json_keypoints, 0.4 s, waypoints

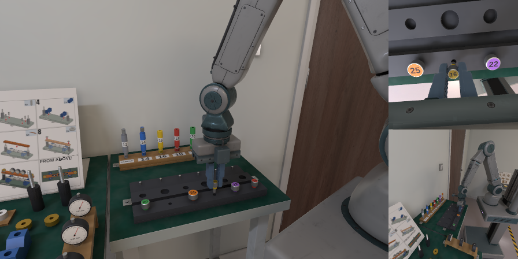R 393 124 54, 0 0 -100, -30 -95 0, 14. Base. Camera 12 471 392, 76 -55 -35, -59 -81 1
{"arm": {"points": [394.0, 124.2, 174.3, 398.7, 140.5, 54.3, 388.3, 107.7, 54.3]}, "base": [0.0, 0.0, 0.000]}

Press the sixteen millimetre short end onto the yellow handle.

{"arm": {"points": [545.0, 124.9, 235.4, 547.3, 134.4, 115.3, 541.2, 115.0, 115.4]}}
